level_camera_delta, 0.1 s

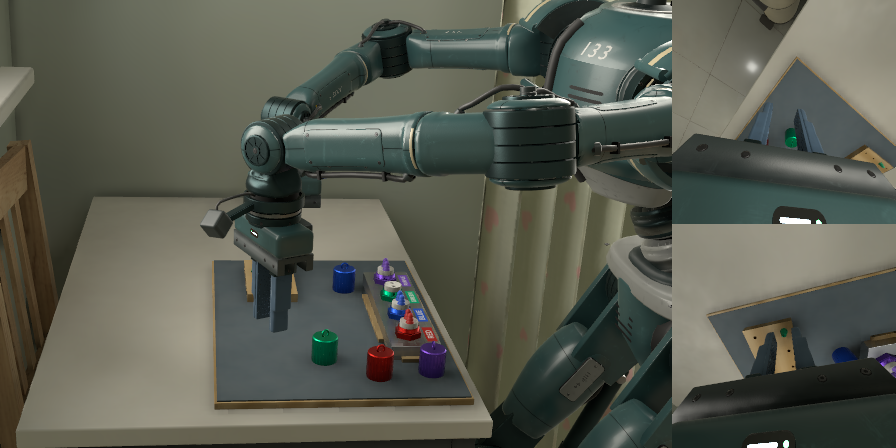R -56 571 1493, 1 100 0, 99 -1 12, 22. L -53 506 1097, 0 100 0, -52 0 85, 31. Base. Camera 622, 2 33 94, 100 -5 0

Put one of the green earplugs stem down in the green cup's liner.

R500511500500500500500
